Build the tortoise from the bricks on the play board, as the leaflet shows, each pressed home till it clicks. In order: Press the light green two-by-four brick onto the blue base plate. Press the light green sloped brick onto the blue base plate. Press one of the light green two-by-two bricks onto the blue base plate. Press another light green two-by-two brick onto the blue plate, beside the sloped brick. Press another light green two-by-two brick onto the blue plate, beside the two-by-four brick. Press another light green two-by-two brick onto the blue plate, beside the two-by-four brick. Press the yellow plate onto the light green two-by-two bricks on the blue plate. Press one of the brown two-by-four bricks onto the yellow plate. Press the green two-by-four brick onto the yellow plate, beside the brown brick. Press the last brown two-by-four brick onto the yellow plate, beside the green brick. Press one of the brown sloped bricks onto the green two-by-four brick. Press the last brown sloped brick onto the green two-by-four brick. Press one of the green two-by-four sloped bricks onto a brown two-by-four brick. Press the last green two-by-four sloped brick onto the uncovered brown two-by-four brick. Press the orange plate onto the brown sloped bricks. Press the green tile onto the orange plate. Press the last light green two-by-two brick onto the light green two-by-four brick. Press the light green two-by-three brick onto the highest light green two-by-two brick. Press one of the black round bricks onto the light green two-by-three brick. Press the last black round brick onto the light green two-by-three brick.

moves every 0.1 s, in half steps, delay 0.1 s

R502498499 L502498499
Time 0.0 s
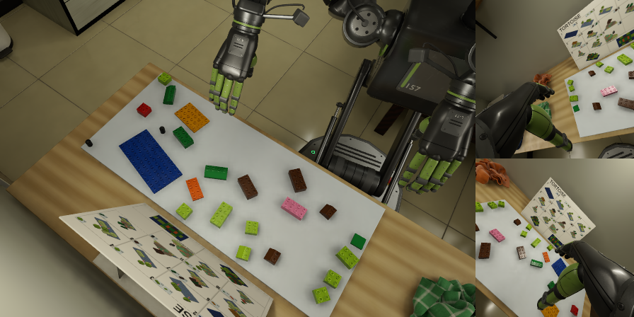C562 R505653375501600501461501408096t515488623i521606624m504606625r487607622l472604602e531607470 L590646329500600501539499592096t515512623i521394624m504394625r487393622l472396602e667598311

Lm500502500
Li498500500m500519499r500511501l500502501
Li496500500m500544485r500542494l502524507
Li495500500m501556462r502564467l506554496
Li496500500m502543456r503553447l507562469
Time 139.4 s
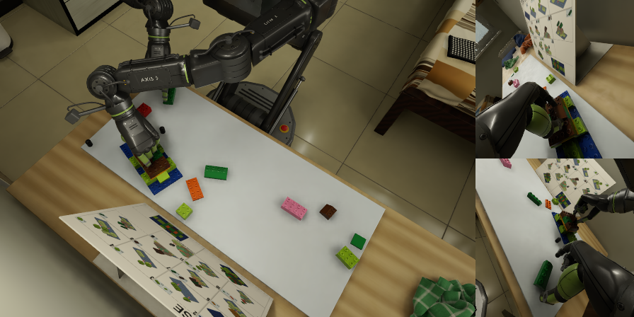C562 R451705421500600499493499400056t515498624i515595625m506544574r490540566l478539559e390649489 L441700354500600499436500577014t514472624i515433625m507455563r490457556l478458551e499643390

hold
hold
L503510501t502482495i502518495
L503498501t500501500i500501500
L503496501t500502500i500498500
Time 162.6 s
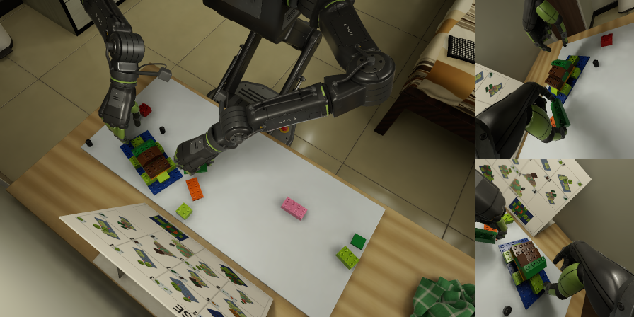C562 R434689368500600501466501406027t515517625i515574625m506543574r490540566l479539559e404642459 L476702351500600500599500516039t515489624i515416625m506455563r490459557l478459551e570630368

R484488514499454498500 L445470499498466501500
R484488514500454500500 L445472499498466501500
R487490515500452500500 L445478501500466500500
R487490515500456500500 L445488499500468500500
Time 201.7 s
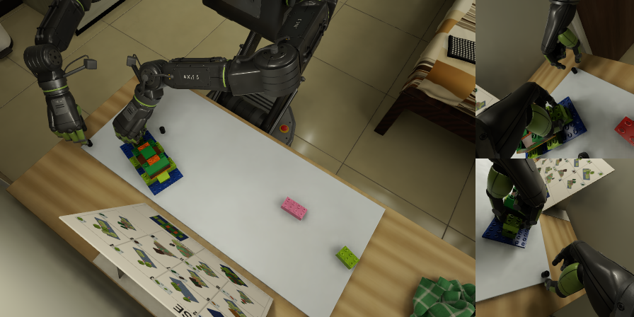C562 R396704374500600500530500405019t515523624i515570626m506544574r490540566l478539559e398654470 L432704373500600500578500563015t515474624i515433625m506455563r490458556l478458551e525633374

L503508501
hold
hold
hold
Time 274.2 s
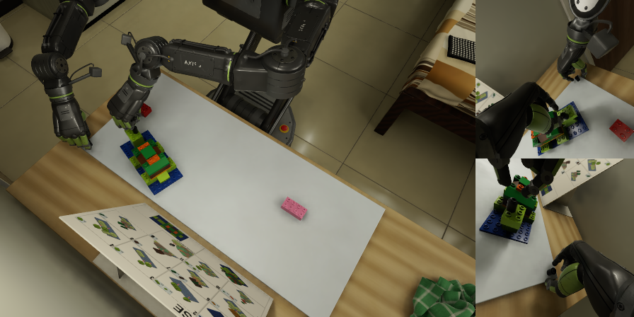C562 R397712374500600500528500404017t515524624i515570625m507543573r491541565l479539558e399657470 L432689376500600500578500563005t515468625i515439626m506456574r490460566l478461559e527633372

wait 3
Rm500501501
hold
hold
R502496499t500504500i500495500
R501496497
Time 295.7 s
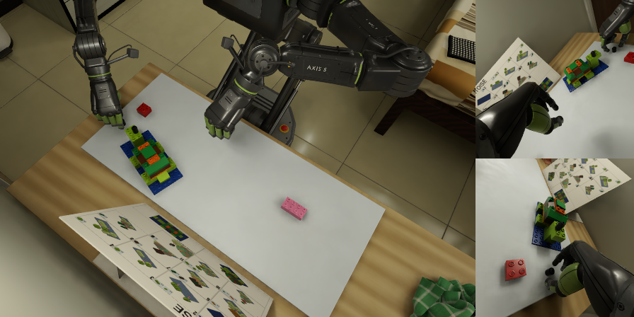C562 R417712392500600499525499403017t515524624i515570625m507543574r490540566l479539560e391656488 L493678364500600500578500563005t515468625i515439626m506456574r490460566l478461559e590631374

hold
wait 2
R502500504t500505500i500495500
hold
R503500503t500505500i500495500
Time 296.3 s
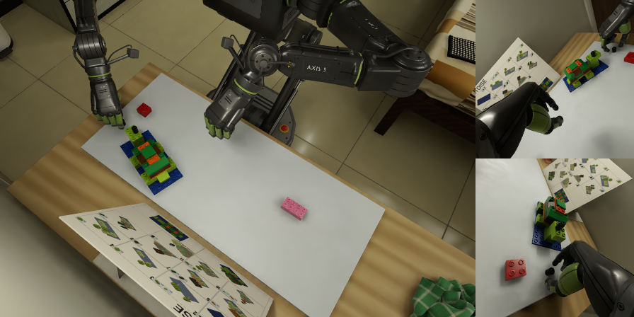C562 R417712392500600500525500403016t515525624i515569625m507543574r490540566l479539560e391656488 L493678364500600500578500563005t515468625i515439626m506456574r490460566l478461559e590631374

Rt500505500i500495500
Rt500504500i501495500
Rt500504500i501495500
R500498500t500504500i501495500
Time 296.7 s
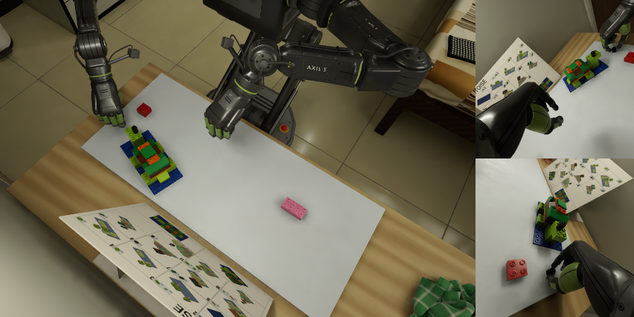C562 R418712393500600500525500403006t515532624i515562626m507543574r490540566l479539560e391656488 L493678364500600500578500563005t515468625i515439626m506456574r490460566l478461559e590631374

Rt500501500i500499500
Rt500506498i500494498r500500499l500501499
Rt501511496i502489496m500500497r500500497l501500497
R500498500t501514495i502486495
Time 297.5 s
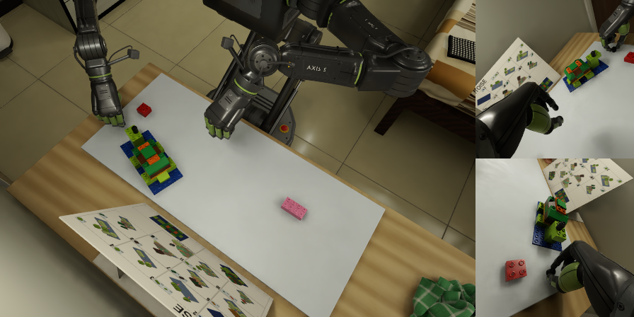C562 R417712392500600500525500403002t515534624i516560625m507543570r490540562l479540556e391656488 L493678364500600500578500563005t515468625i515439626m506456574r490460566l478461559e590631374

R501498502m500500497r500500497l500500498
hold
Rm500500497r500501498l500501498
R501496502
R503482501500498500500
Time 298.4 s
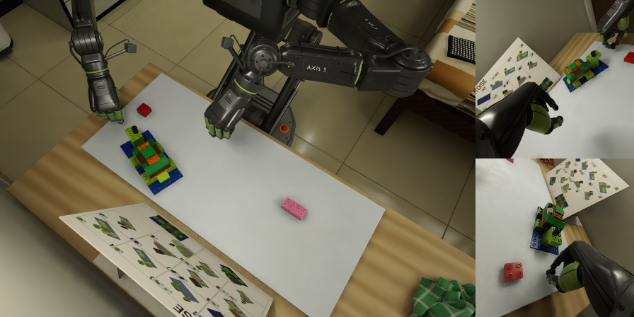C562 R418707392500600500528500404003t515534624i516560625m507544564r490541557l479541552e391654487 L493678364500600500578500563005t515468625i515439626m506456574r490460566l478461559e590631374

R532440455500466500500
R540462442500466500500
R541482437500470500500e540490415
R534496449500480500500
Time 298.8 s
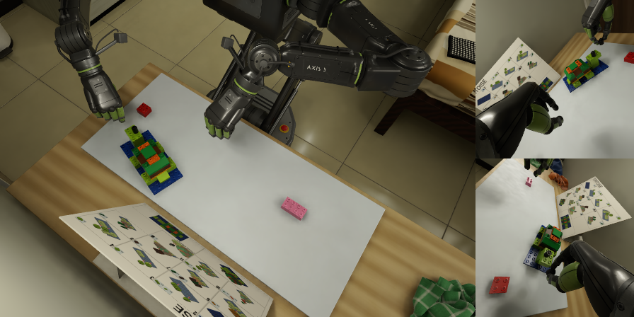C562 R424693381500600500553500415003t515534624i516560625m507545563r490542556l478542551e396650474 L493678364500600500578500563005t515468625i515439626m506456574r490460566l478461559e590631374

R522504470498488501500
R510508489
R503506497
R498502501
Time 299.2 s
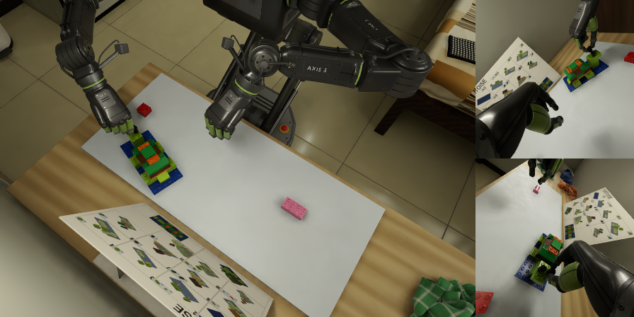C562 R429693373500600500562500422003t515534624i516560625m507545563r490542556l478542551e401650464 L493678364500600500578500563005t515468625i515439626m506456574r490460566l478461559e590632374

R499500503500500500500
hold
hold
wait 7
R501500506
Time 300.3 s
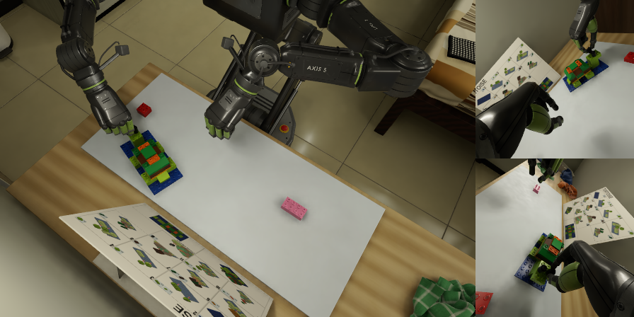C562 R429694373500600500562500422003t515534624i516560625m507545563r490542556l478542551e401650464 L493678364500600500578500563005t515468625i515439626m506456574r490460566l478461559e590632374

R503502507
R503502505
hold
hold
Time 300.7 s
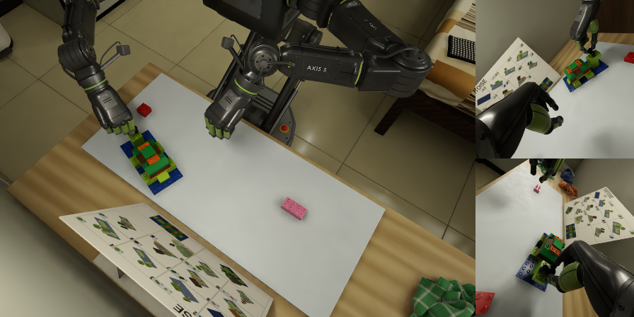C562 R430695374500600500562500422003t515534624i516560625m507545563r490542556l478542551e401651464 L493678364500600500578500563005t515468625i515439626m506456574r490460566l478461559e590632374

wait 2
R502498504
R502500504t502513495r500501499
R501504502
R501506502
hold
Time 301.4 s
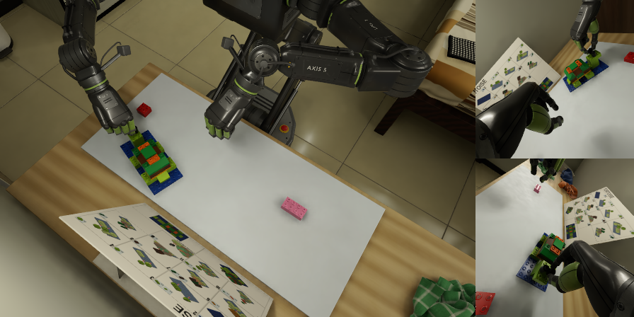C562 R430695374500600500562500422003t515534624i516560625m507545563r490543556l478542551e401651465 L493678364500600500578500563005t515468625i515439626m506456574r490460566l478461559e590632374

hold
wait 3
R499502503
R499506503
R498508505
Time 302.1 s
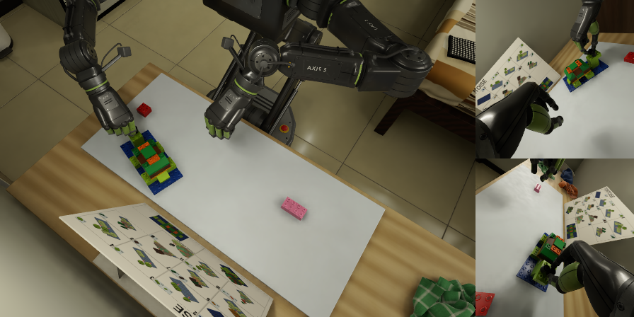C562 R430696374500600500562500422003t515534624i516560625m507545563r490543556l478542551e401651465 L493678364500600500578500563005t515468625i515439626m506456574r490460566l478461559e590632374

R498510505
R497512503
R497512503
hold
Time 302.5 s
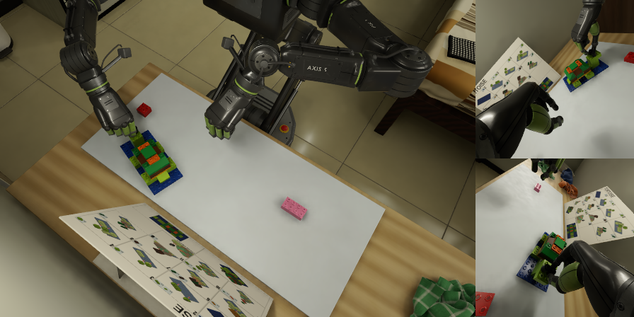C562 R430697374500600499562499422003t515534624i516559625m507545563r490543556l478542551e401652465 L493678364500600500578500563005t515468625i515439626m506456574r490460566l478461559e590632374

hold
R500504504t502510498i502489497
R499496503t501503499i501496499
R499490503t500499500i500501500
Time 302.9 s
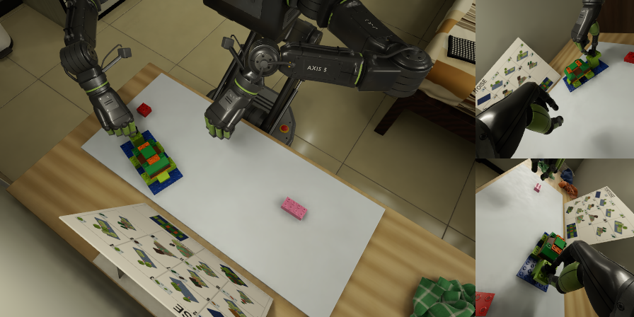C562 R430697374500600499562499422003t515534624i516560625m507545563r490543556l478542551e401652465 L493678364500600500578500563005t515468625i515439626m506456574r490460566l478461559e590632374

R500484504t500497500i499503500
R497472508t500495500i499505500
R491462515t500483500i500518499m500498503r500500503l500500503
R484452527t500478500i500523499m500499503r500499504l500499503
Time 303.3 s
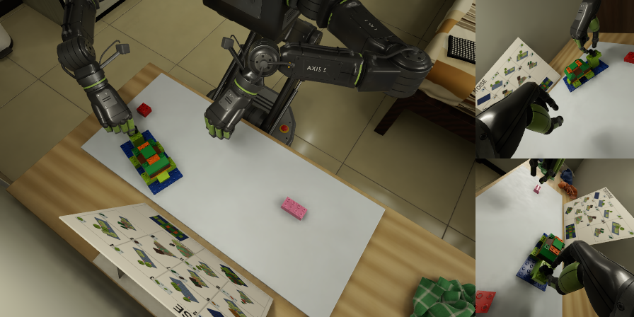C562 R429693374500600500562500422010t515530624i515564626m507545563r490543556l478542551e401651465 L493678364500600500578500563005t515468625i515439626m506456574r490460566l478461559e590632374

R476446539i500518499m499499508r500498507l501498506
R470446549t500490500i500508500m499500508r500499504e475472538
R467448553r500501504l500500503e475474547
R468452554m500500504r500500502l500500502e478480543
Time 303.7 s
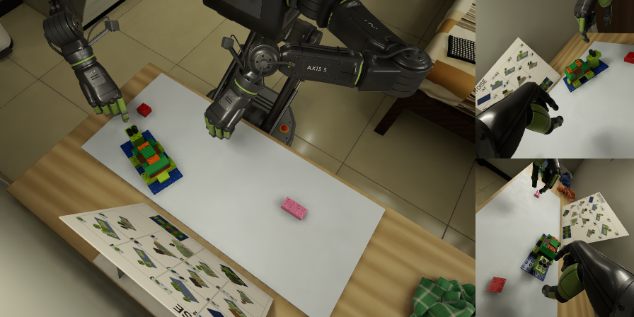C562 R425683381500600500562500422038t515511624i515584625m506544570r490541562l479540556e396646472 L493678364500600500578500563005t515468625i515439626m506456574r490460566l478461559e590631374

R468456554r500500502l500500502e480486547
R467460557e481486546
R466460555r500499501e484486547
R471470546r500499501l500499501e488492541
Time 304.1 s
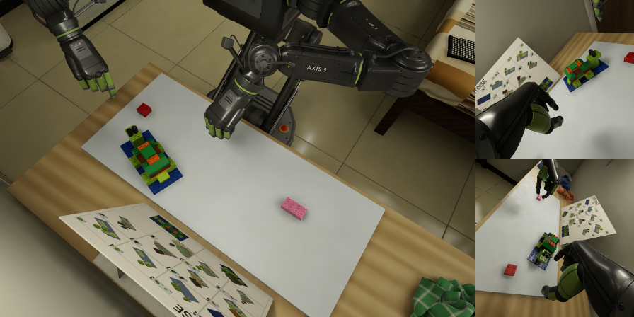C562 R418674393500600500562500422040t515509624i515584625m506544574r490541564l479540559e391642483 L493678364500600500578500563005t515468625i515439626m506456574r490460566l478461559e590631374

R479484536e492496530
R489492520r500500501
hold
hold
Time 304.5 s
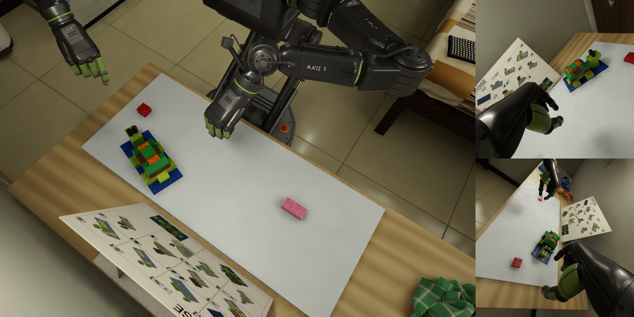C562 R413670401500600500562500422040t515509624i515584625m506544574r490540566l478539560e389641490 L493678364500600500578500563005t515468625i515439626m506456574r490460566l478461559e590631374

hold
hold
Lt500504500i500495500
Lt500516500i500484500
Lt500523500i500477500
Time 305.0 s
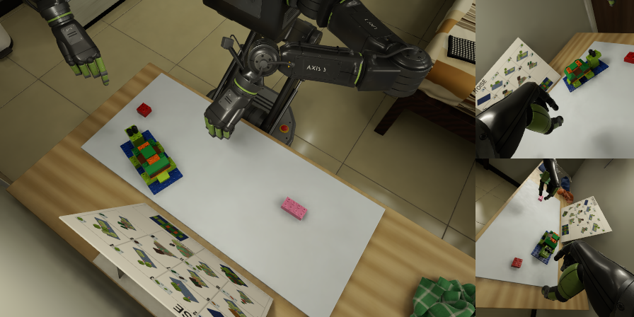C562 R413670401500600500562500422040t515509624i515584625m506544574r490541566l478539560e389641489 L493678364500600500578500563006t515468625i515438626m506456574r490460566l478461559e590631374

hold
hold
hold
hold
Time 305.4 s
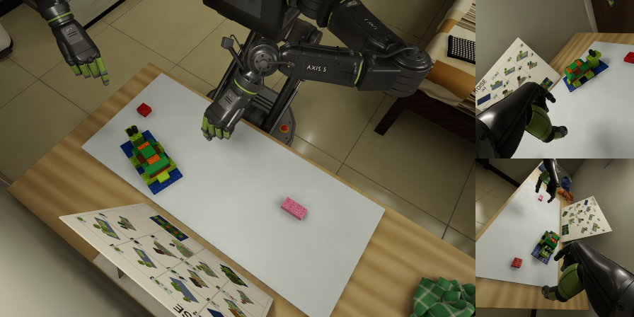C562 R413670401500600500562500422040t515509624i515584625m506544574r490541566l478539560e389641489 L493678364500600500578500563037t515489625i515417626m506456574r490460566l478461559e590631374

hold
hold
hold
hold
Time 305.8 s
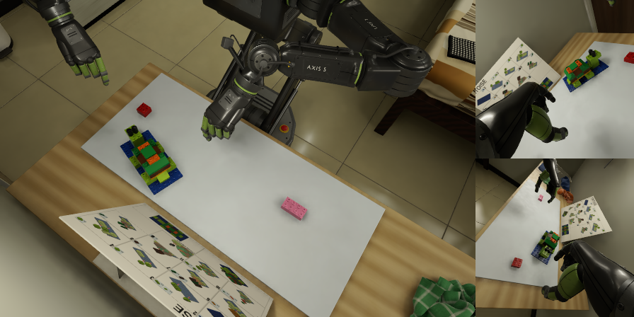C562 R413670401500600500562500422040t515509624i515584625m506544574r490541566l478539560e389641489 L493678364500600500578500563041t515491625i515416626m506456574r490460566l478461559e590631374

hold
hold
hold
hold
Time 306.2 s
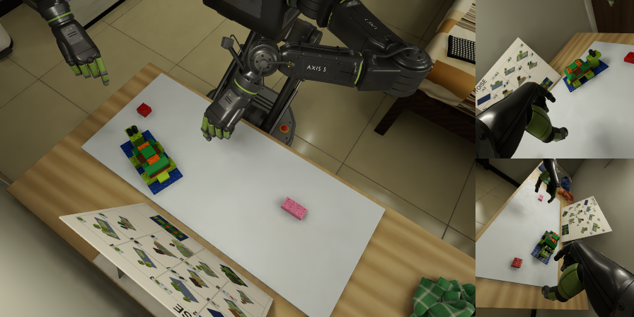C562 R413670401500600500562500422040t515509624i515584625m506544574r490541566l478539560e389641489 L493678364500600500578500563041t515491625i515416626m506456574r490460566l478461559e590631374

done
